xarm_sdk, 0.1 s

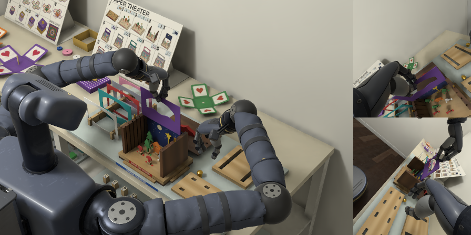R 528 -160 993, 0 0 -100, 13 99 0, 28, tips 15 25 125, 24 68 126, 6 68 125, -10 40 66, -22 39 59. L 589 62 1068, 8 -1 -100, -98 17 -8, 0, tips 15 -41 124, 23 -53 125, 7 -52 125, -10 -42 56, -22 -42 51. Base. Camera -488 -757 2066, 64 45 -62, 57 -82 -1
right.set_servo_cartesian([527.7, -159.6, 993.5, -179.8, 0.3, 172.8])
right.set_gripper_position(252)
right.move_thumb(15.0, 24.7, 124.9)
right.move_index(24.0, 68.1, 125.5)
right.move_middle(6.0, 68.1, 125.4)
right.move_ring(-9.8, 40.0, 66.1)
right.move_little(-21.7, 39.3, 59.4)
left.set_servo_cartesian([588.8, 61.5, 1068.5, -175.5, 0.3, -99.5])
left.set_gripper_position(0)
left.move_thumb(15.3, -40.6, 124.3)
left.move_index(23.4, -53.2, 125.2)
left.move_middle(7.1, -52.3, 125.4)
left.move_ring(-10.1, -42.1, 56.1)
left.move_little(-22.0, -42.1, 50.9)
base.move(0.0, 0.0, 0.0)

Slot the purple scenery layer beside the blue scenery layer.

right.set_servo_cartesian([527.7, -159.7, 993.4, -179.9, 0.3, 172.8])
right.move_thumb(15.1, 25.4, 124.9)
right.move_index(24.0, 68.2, 125.5)
right.move_middle(6.0, 68.2, 125.4)
right.move_ring(-9.9, 40.0, 66.2)
right.move_little(-21.5, 39.3, 59.5)
left.set_servo_cartesian([589.6, 60.5, 1060.7, -175.5, 0.2, -99.5])
left.move_thumb(16.3, -54.9, 119.1)
left.move_index(22.4, -46.2, 122.0)
left.move_middle(5.6, -44.5, 121.3)
left.move_ring(-10.5, -41.6, 56.7)
left.move_little(-21.5, -41.7, 51.2)
